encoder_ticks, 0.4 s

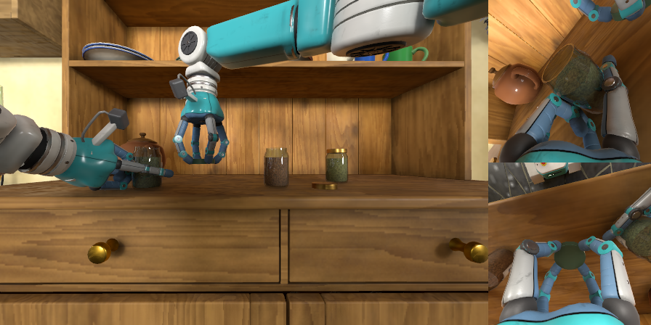R joints 120 10 -79 43 109 -98 27, 520 63 919, 0 -1 -100, 85 52 0, 39, tips 0 -26 122, 26 0 122, 0 27 122, -27 0 122. L joints -56 145 53 131 -5 -52 -142, 531 196 889, 91 -32 -25, -33 -94 1, 81, tips 0 68 126, -17 0 76, 0 -26 122, 12 0 98. Torso joints 251. Head -3 0. Camera 169 -4 910, 100 -5 0, -5 -100 0
3415,2166,1152,2541,3287,936,2360,39,0,-26,122,26,0,122,0,27,122,-27,0,122,1412,3693,2650,3535,1995,1454,437,81,0,68,126,-17,0,76,0,-26,122,12,0,98,251,2018,2047

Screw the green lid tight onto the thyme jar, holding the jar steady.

3415,2199,1161,2576,3289,931,2367,24,0,7,101,-18,0,88,0,-17,89,17,0,88,1404,3692,2648,3538,1984,1447,442,68,0,60,129,-17,0,79,0,-28,122,14,0,95,251,2018,2048
